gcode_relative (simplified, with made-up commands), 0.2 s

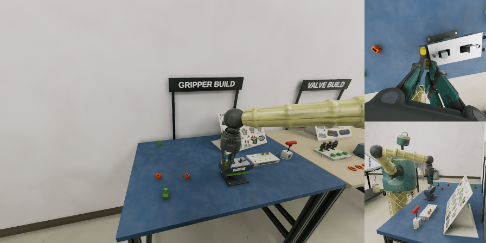R 608 -236 142, 0 0 -100, -34 -94 0, 11. Base. Camera 142 -3 559, 92 -3 -39, -3 -100 0

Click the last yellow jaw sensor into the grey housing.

G91 G1 X-0.1 Y0.1 Z-10.4 A0.0 B0.0 C0.0 S0.0
